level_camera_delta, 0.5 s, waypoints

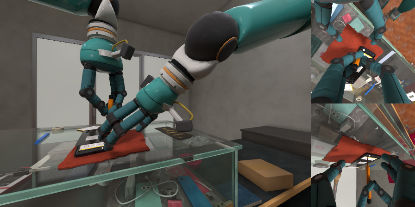R -67 67 240, -64 69 34, -47 0 -88, 85, tips 0 -52 145, 12 51 147, -12 51 147. L -115 14 239, 1 100 6, -52 5 -85, 0, tips 0 3 143, 12 -7 146, -12 -4 145. Base. Head -22 0. Camera 114, 0 0 100, 100 0 0

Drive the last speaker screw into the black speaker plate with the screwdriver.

R500500500500500500499t500499500i500500500m500500500 L502495501497478500500t500500501i500502499m500498500 B500500500
